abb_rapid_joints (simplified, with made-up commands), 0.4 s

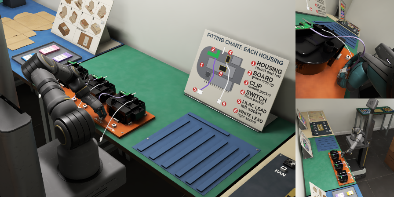R joints -87 63 -42 84 5 71 149, 362 278 25, 26 -6 -96, -5 -100 5, 4, tips 15 27 90, 15 49 92, 6 38 53. Torso joints 551. Base. Camera -512 -936 1079, 57 61 -55, 73 -69 -1
MoveAbsJ [-87.3,62.6,-42.0,84.2,5.3,71.5,149.0], v10, fine, tool0;
g_MoveTo 3.8;
Set_thumb [14.6,27.1,90.4];
Set_index [15.2,49.4,92.4];
Set_middle [5.5,37.7,52.6];
Set_torso [550.8];
Set_base [0.0,0.0,0.0];

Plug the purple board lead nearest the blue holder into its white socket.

MoveAbsJ [-89.2,54.3,-40.8,92.1,5.8,72.2,143.9], v100, fine, tool0;
g_MoveTo 0.0;
Set_thumb [15.8,35.1,87.4];
Set_index [16.9,39.8,87.2];
Set_base [0.0,-0.1,0.0];
